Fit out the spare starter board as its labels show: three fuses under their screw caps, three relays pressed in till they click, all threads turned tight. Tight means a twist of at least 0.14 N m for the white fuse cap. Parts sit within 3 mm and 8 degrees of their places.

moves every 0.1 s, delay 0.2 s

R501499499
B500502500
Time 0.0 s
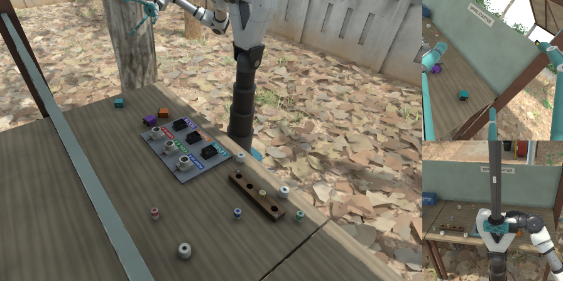C541 R404602606469507405405493531175t500404700i583548700m417548700e514626668

B500508500
B500517500
B500527500
B500535500
B500543500
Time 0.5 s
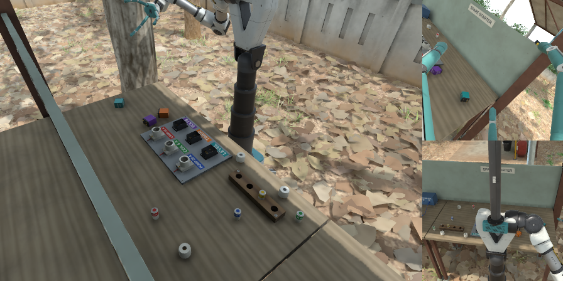C541 R405603605469507405405493531175t500404700i583548700m417548700e516626665

B500549499
B501554499
B501559500
B500564500
B500567500
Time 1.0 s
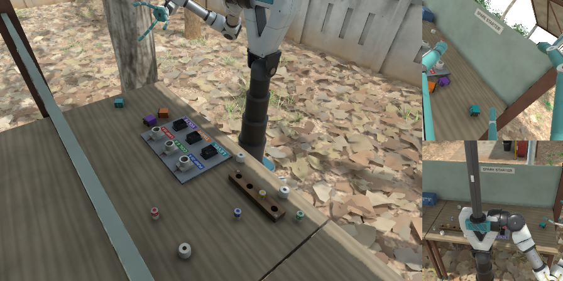C541 R422602583469507405405493531175t500404700i583548700m417548700e531626646

B500570499
B500571499
B500572500
B501571500
B501569499
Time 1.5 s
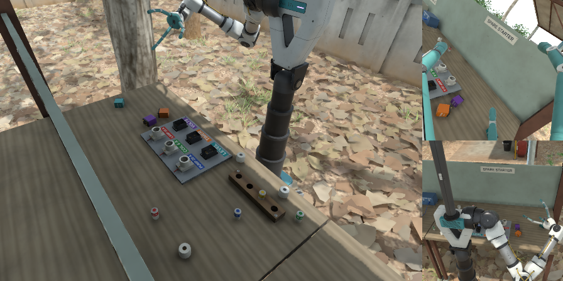C541 R445602553469507405405493531175t500404700i583548700m417548700e553626617

B500565499
B500561500
R499500501 B500557500
B501551500
B500544500
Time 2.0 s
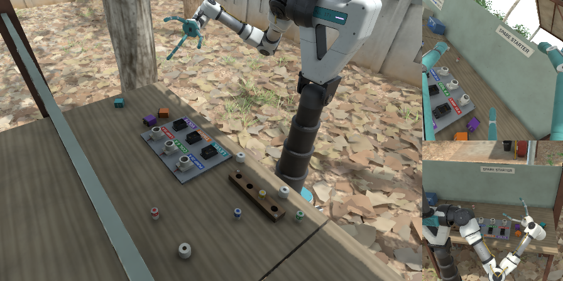C541 R466602525468507405405493531175t500404700i583548700m417548700e575626589

B500537500
B500530499
B500521499
B500512500
hold
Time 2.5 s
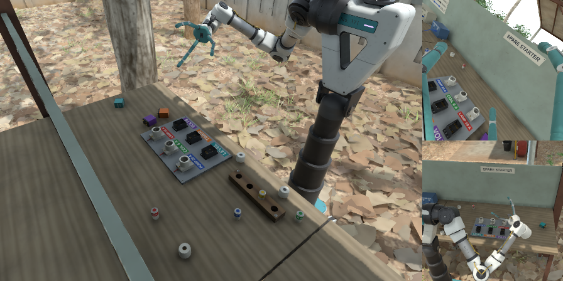C541 R478602510468507405405493531175t500404700i583548700m417548700e588626571

hold
hold
hold
hold
hold
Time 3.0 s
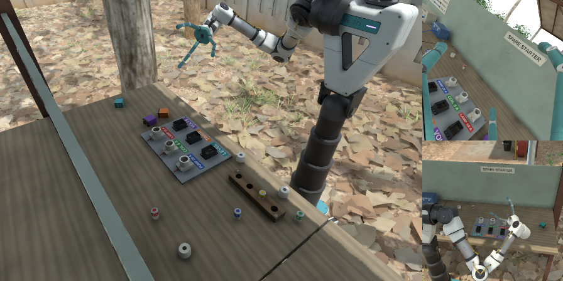C541 R479603509468507405405493531175t500404700i583548700m417548700e589626568

hold
hold
hold
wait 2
R500499497
R499498494500499500500
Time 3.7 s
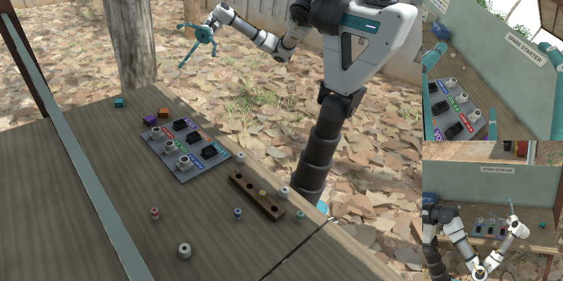C541 R480602508468507405405493531175t500404700i583548700m417548700e590626568

R497497490500498501500
R495496485500497501500
R494495480500496502500
R492494474500495502500
R491493469500494503500
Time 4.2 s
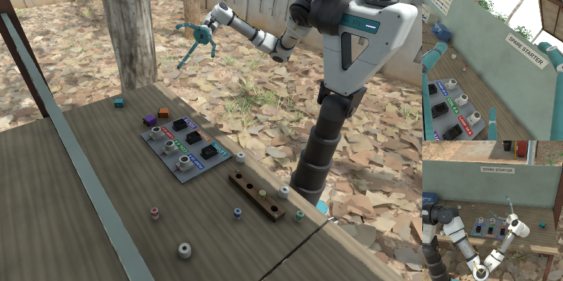C541 R479602505471506405405492529175t500404700i583548700m417548700e588626568

R490492465500493503500
R490490460501492503500e466501496
R491489456501491504500
R491487452502490505500
R492485448502489505500
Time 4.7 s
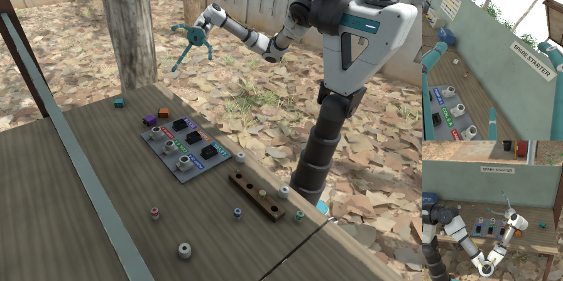C541 R476599491480506402403488520175t500404700i583548700m417548700e579626568

R493484445503489506500
R495483443504489506500e452490494
R497483442505488507500
R499482441505488508500
R501482442506488508500
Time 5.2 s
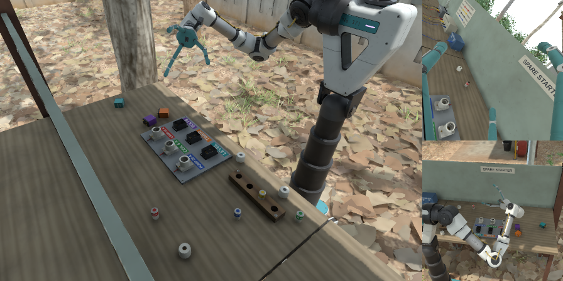C541 R474593470495508400402480504175t500404700i583548700m417548700e561624566

R504484443508489509500
R505485445509489510500
R507487448510490511500
R506489453511491512500
R504492458512493513500
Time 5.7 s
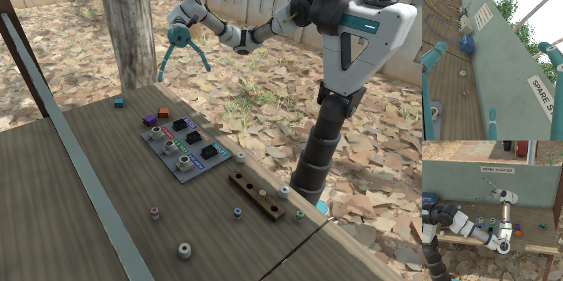C541 R475588446510518402406469484175t500404700i583548700m417548700e541614563

R498495463512495515500
R489499466511499520500e471460498
R476501469509503527500e476462498
R464500469505506536500e482470498
R456494469500507544500e486483494
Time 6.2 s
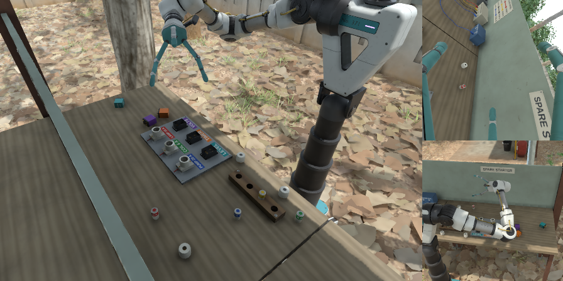C541 R474587430512536407416453471175t500404700i583548700m417548700e524598561

R455486467496506550500e489494492
R461476466493504555500e492502490
R473466465492502558500e493507489
R489457463490499560500e494510488
R506450462489497561500e494511487
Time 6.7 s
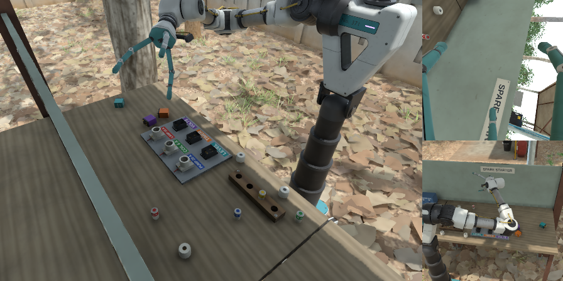C541 R455583417482531407460411478175t500404700i583548700m417548700e517590558

R524446461488495562500e494510487
R543445461488493563500e494509487
R562448463488491563500e494508487
R576454467488489562500e495506488
R584465472488488560500e495505489
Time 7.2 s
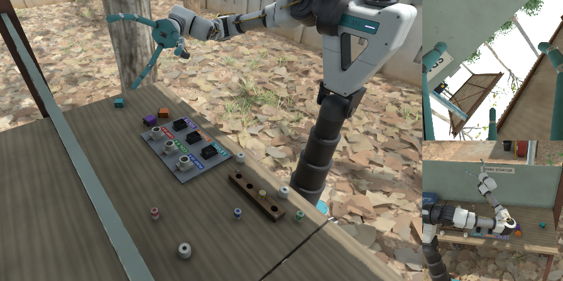C541 R460561402476494403543410495175t500404700i583548700m417548700e514595551

R585479479490489555500e497503492
R583495483493490551500e498502495
R576510487497491547500e500504497
R560521490500494540500e502505499
R545529492503496534500e503505500
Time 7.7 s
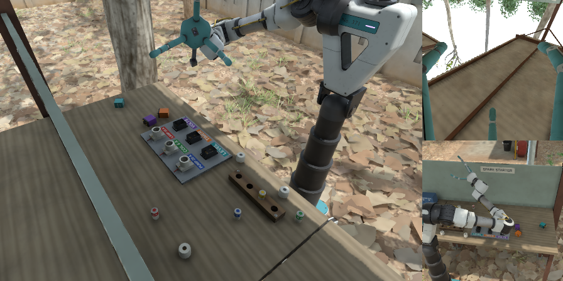C541 R490548393502472404591461513175t500404700i583548700m417548700e512598545

R534530492504498531500e502506499
R529523491504498529500e499505495
R531509489502495531500e493503487
R538491487500490534500e486498477
R545478486499486536500e479493469
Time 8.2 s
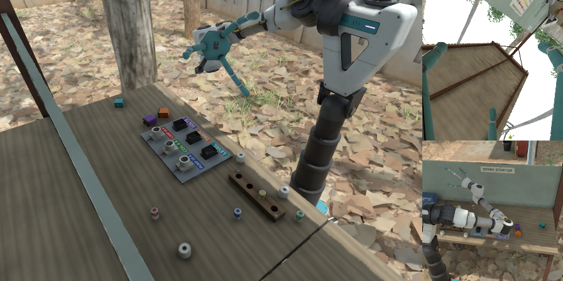C541 R512559390521480404597513519175t500404700i583548700m417548700e512601544

R549472487499484536500e476488464
R547472489501484534500e475483463
R543476491503485533500e475478463
R537481493504487532500e477475464
R531486493506489532500e478471466
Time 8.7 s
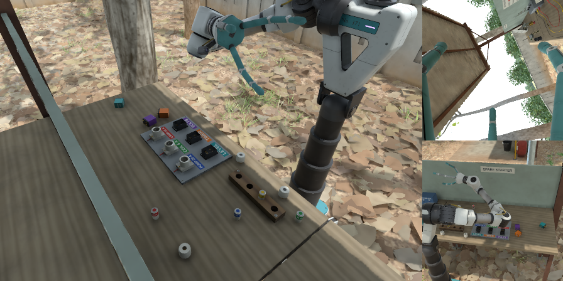C541 R531552386545494411575556534175t500404700i583548700m417548700e504598531

R524490493507491531500e480468468
R518495492508494531500e482466469
R513501492509496530500e485465472
R507506492510498530500e487463476
R503511492512499530500e489462476
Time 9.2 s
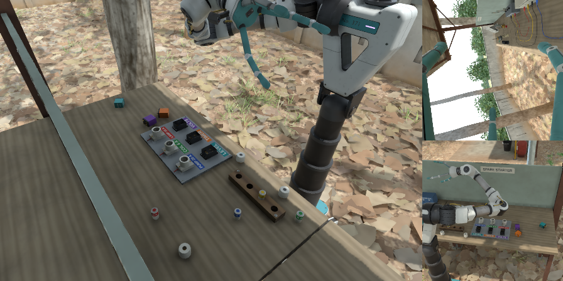C541 R542550384554523419539579548175t500404700i583548700m417548700e496586515

R498517493513501531500
R493522494513502531500
R488526496514503531500
R484528498515503530500
R479529501515504530500
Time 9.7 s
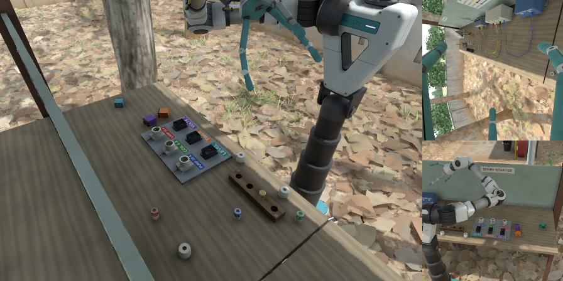C541 R540559381537555425504580560175t500404700i583548700m417548700e491570505

R475528503515504529500
R473525506514505528500e500468497
R471521507513505526500e501469499
R471517509512505525500e502471499
R471514510512505523500e502474500
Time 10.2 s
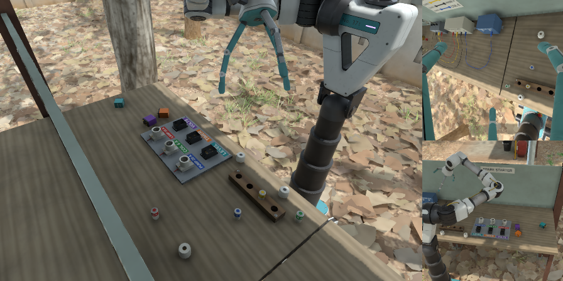C541 R528572383506577437478563575175t500404700i583548700m417548700e490557499

R472510510511505521500e503476498
R473506510510505519500e503478499
R476503510508505517500e503482500
R479501509507504515500e502486502
R482500508506504512500e502488502
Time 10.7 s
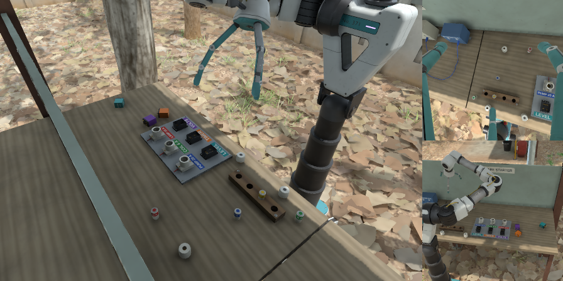C541 R515578387479583448468544584175t500404700i583548700m417548700e491546498

R485499507505503510500
R489499506504503508500
R492498504503502506500
hold
R499499501501501502500
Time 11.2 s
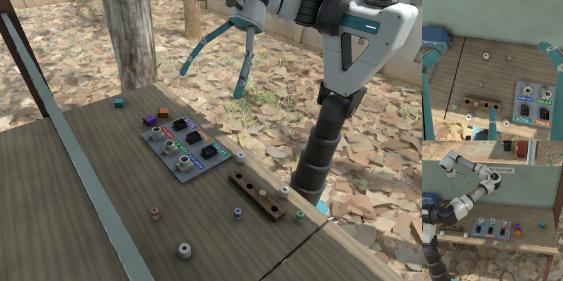C541 R506578390463582456466532588175t500404700i583548700m417548700e492540497

hold
hold
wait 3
R503498499
R504498499
hold
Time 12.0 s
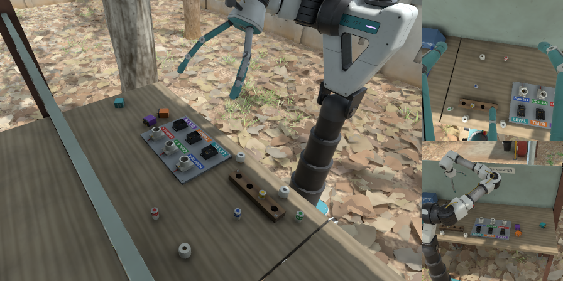C541 R504578391459581458466529589175t500404700i583548700m417548700e492539497

R503498499
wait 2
R502499500
R502502500e499506504
R502507500e499514503
R502513500e498521502
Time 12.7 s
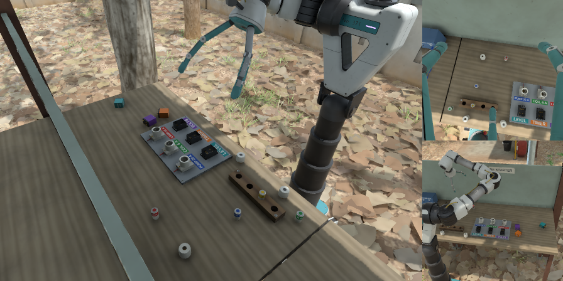C541 R504578391459581458466529589175t500404700i583548700m417548700e492539496

R502518499e498528501
R502522499e498532501
R502528499e498537501
R502533500e497540501
R502532500e497538502
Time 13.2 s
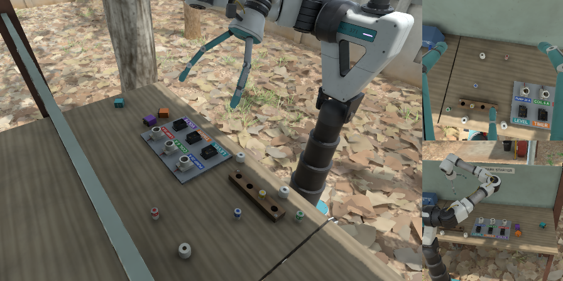C541 R504584391459581458466529589175t500404700i583548700m417548700e492547496

R502531500e497536502
R501526499e498533502
R502527499e497534501
R502528499e497535501
R502530499e497536501
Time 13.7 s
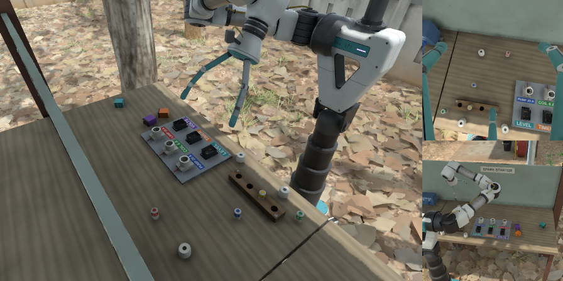C541 R504597391459581458466529589175t500404700i583548700m417548700e491561495

R501530499e496536501
R501528500e496535501
R501528500e496534500
R502529500e495535500
R502529499e494536500
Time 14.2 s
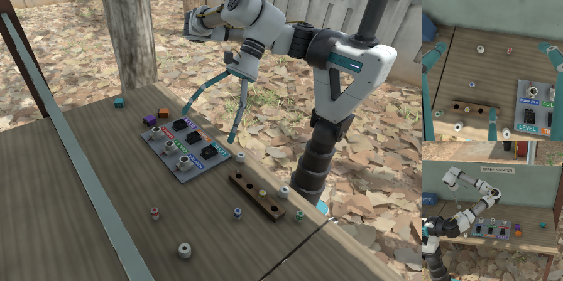C541 R504610391459581458466529589175t500404700i583548700m417548700e490575494

R502528499e494534498
R501529499e494536498
R501528500e494535498
R501528500e494534498
R502525500e494531498
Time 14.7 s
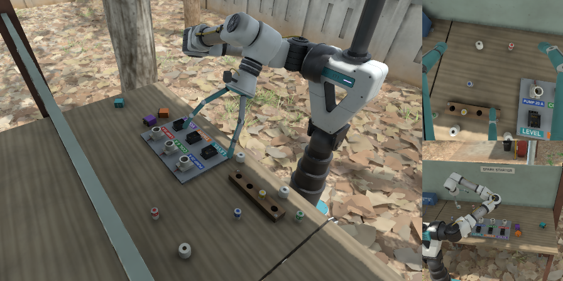C541 R504621391459581458466529589175t500404700i583548700m417548700e488588492

R502525499500500499500e493531498
R502526499e493532497
R501527499e492534497
R501527500e492534496
R502526500e491534495
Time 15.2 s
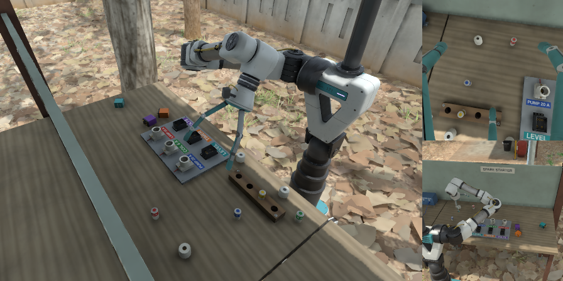C541 R504632391460581458466530589175t500404700i583548700m417548700e485601490

R502526500e491535494
R502524500e491533493
R502521500500500501500e491531493
R503516501e492526493
R503510501e494519495
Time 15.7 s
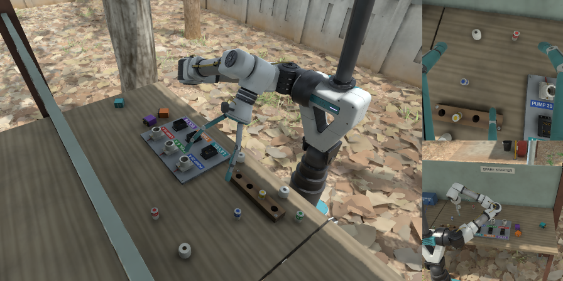C541 R504644391460581458466530589175t500404700i583548700m417548700e482614486

R503504500e496512498
hold
R502499500
hold
hold
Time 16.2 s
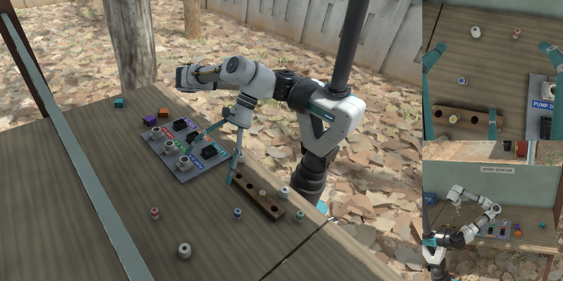C541 R505647391459581458466530589175t500404700i583548700m417548700e480621483

R502502499500498500500t500503500i498499500m502499500
R504503498500497500500t500508500i493496500m507496500e500499509
R506504497500495500500t500512500i490494500m510494500e500497512
R507505497500494500500t500511500i490494500m510494500e501496512
R509507496500493500500t500511500i490495500m510495500e500501511
R509509495500492500500t500511500i490495500m510495500
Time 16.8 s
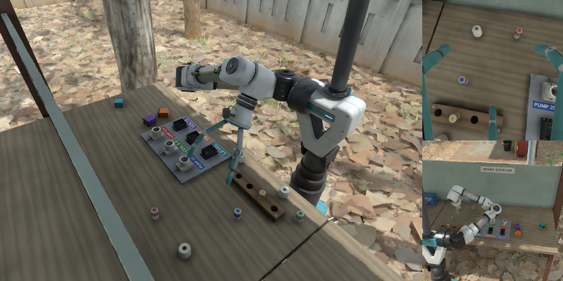C541 R505648391461581457463530588162t500413700i576544700m424544700e480620484

R510510494500491500500t500511500i491495500m509495500
R511511493499490500500t500511500i491494500m509494500
R512512493499490500500t500511500i491494500m509494500
R514514492499489500500t500511500i490494500m510494500
R515516492499488500500t500511500i490495500m510494500
